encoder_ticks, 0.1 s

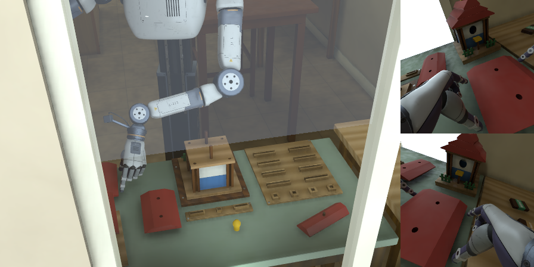R joints 50 56 -88 72 119 -18 -21, 553 -319 17, -10 36 -93, 98 21 -2, 65, tips 16 -7 125, 21 102 125, 6 43 74, -10 40 66, -21 39 59. L joints 34 3 -77 77 -5 -65 104, 506 -124 17, 9 -36 -93, -96 -27 1, 66, tips 15 10 124, 21 -99 126, 6 -43 74, -10 -40 66, -22 -39 60. Torso joints 831. Base. Camera 1729 257 1066, -81 -8 -57, -6 100 -4
2615,2683,1042,2868,3404,1841,1810,65,16,-7,125,21,102,125,6,43,74,-10,40,66,-21,39,59,2438,2085,1172,2922,1996,1308,3234,66,15,10,124,21,-99,126,6,-43,74,-10,-40,66,-22,-39,60,831,0,0,2048

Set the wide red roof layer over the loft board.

2613,2678,1038,2868,3399,1850,1816,65,16,-8,124,21,105,125,6,43,73,-10,40,66,-21,39,59,2438,2076,1170,2906,1993,1316,3239,66,15,10,124,21,-103,125,6,-43,74,-10,-40,67,-22,-39,60,831,0,0,2048
